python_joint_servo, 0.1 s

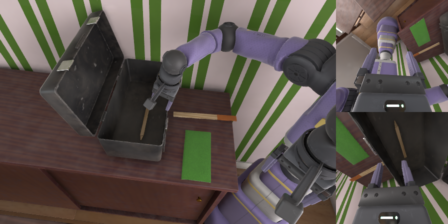R joints -7 78 15 102 69 -90 -20, 303 -418 170, 11 -15 -98, 48 -86 19, 43. L joints 105 9 -70 89 -79 111 -96, 326 -27 337, 0 0 -100, 0 -100 0, 68. Torso joints 359. Camera 591 -60 707, -41 -46 -78, -78 63 4
right.servo_j([-0.127, 1.365, 0.262, 1.788, 1.212, -1.566, -0.356])
right.gripper.move(0.043)
left.servo_j([1.840, 0.159, -1.228, 1.560, -1.381, 1.939, -1.673])
left.gripper.move(0.068)
torso.move(0.359)

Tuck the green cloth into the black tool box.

right.servo_j([-0.134, 1.328, 0.272, 1.927, 1.207, -1.647, -0.078])
right.gripper.move(0.048)
left.servo_j([1.840, 0.160, -1.227, 1.561, -1.381, 1.940, -1.674])
